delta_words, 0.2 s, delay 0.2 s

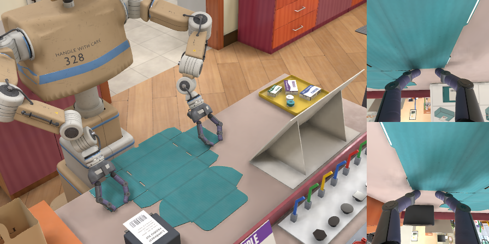R -262 1031 959, 43 78 -46, 74 -1 68, 30, tips 0 -24 146, 0 23 146. L 68 1031 1261, 42 78 -46, 73 1 68, 30, tips 0 23 146, 0 -23 146. Base. Camera 1846, -3 60 80, 100 5 0

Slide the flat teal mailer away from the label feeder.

R left 29 away 31 cw 1 open 1t500500500i500500501 L left 27 down 1 away 28 cw 1 open 1t500501500i500500500 B500500500
